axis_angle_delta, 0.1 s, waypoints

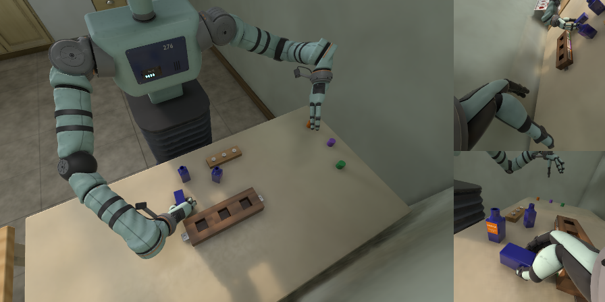R 463 -117 21, -57 6 -82, 10 100 0, 27, tips 12 19 104, 20 59 105, 5 59 105. L 467 382 202, 39 3 -92, -66 71 -26, 81, tips 13 10 103, 18 -89 104, 3 -90 105. Base. Camera 750 -101 724, -48 26 -83, 46 89 1

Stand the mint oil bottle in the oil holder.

right position: 0.0 -0.2 2.9; gripper: 1.2; thumb: 0.1 1.7 -0.5; index: -0.1 -0.9 -0.2; middle: 0.0 -0.9 -0.3
left position: 0.0 0.0 0.0; rotation: -0.18 0.29 -0.94 0.5; thumb: 0.0 0.0 0.0; index: 0.0 0.0 0.0; middle: 0.0 0.0 0.0
base: 0.1 -0.1 0.0
